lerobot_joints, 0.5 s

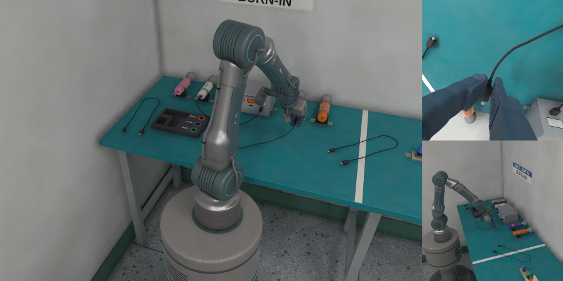R joints -6 7 130 0 16 -6, 520 53 877, 46 5 -88, -20 98 -5, 10. Torso joints 16. Base. Camera -568 -590 1724, 55 57 -61, 71 -70 -1
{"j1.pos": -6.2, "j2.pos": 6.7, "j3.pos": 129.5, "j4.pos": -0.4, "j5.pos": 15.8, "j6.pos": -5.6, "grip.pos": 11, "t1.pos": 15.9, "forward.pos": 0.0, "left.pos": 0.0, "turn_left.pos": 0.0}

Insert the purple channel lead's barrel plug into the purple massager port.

{"j1.pos": -4.8, "j2.pos": 11.7, "j3.pos": 114.3, "j4.pos": 10.2, "j5.pos": 39.4, "j6.pos": -19.4, "grip.pos": 0, "t1.pos": 15.9, "forward.pos": 0.0, "left.pos": 0.0, "turn_left.pos": 0.0}
